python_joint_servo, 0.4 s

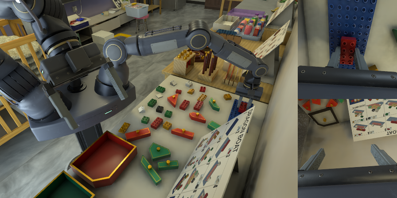R joints -13 13 27 100 -48 51 45, 493 -51 437, 63 12 -77, -19 98 0, 110. L joints 43 64 -23 41 9 62 63, 449 668 34, 0 0 -100, -90 -44 0, 30. Torso joints 544. Base. Camera 797 -127 692, -65 42 -63, 57 82 -3
right.servo_j([-0.227, 0.223, 0.465, 1.743, -0.845, 0.898, 0.789])
right.gripper.move(0.110)
left.servo_j([0.743, 1.109, -0.402, 0.710, 0.160, 1.078, 1.096])
left.gripper.move(0.030)
torso.move(0.544)
base.move(0.000, 0.000, 0.000)

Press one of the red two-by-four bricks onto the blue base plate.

left.servo_j([0.747, 1.121, -0.401, 0.703, 0.161, 1.071, 1.096])
left.gripper.move(0.000)
